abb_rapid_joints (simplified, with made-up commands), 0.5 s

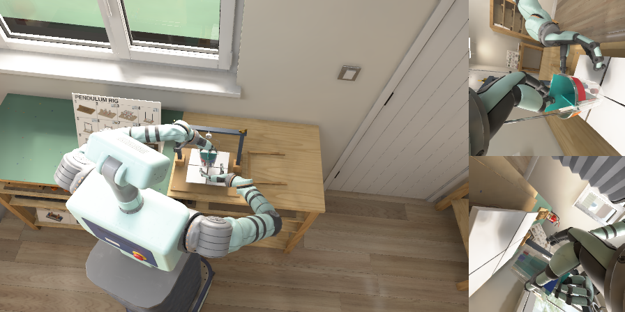R joints 40 37 -74 72 -23 43 -36, 450 -33 137, 69 67 -27, -70 72 0, 81, tips 12 -11 103, 20 89 104, 6 90 105. L joints 46 30 -54 91 66 -57 -20, 500 12 208, 45 3 -89, -7 100 0, 0, tips 16 -40 102, 20 -49 107, 6 -46 107. Torso joints 411. Base. Camera -264 -364 1486, 51 16 -84, 41 -91 7
T_ROB_R: MoveAbsJ [39.5,36.7,-73.6,71.5,-22.6,43.1,-36.2], v10, fine, tool0;
T_ROB_R: g_MoveTo 80.6;
T_ROB_R: Set_thumb [12.3,-10.6,103.1];
T_ROB_R: Set_index [20.2,89.0,104.4];
T_ROB_R: Set_middle [5.5,89.7,104.8];
T_ROB_L: MoveAbsJ [46.0,29.6,-54.3,90.7,65.7,-56.6,-20.4], v10, fine, tool0;
T_ROB_L: g_MoveTo 0.0;
T_ROB_L: Set_thumb [15.7,-40.4,101.8];
T_ROB_L: Set_index [20.5,-48.9,106.8];
T_ROB_L: Set_middle [6.5,-46.2,106.5];
Set_torso [411.1];
Set_base [0.0,0.0,0.0];

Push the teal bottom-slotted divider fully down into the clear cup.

T_ROB_R: MoveAbsJ [38.3,41.4,-74.0,77.8,-16.0,42.9,-23.7], v60, fine, tool0;
T_ROB_R: g_MoveTo 46.6;
T_ROB_R: Set_thumb [12.4,13.7,104.4];
T_ROB_R: Set_index [20.0,72.3,105.3];
T_ROB_R: Set_middle [5.5,68.4,104.9];
T_ROB_L: MoveAbsJ [46.1,29.6,-54.2,90.8,65.7,-56.6,-20.4], v10, fine, tool0;
T_ROB_L: Set_thumb [17.6,-71.2,78.1];
T_ROB_L: Set_index [15.1,-25.9,95.7];
T_ROB_L: Set_middle [3.4,-29.1,96.4];
Set_base [0.0,-0.1,0.0];
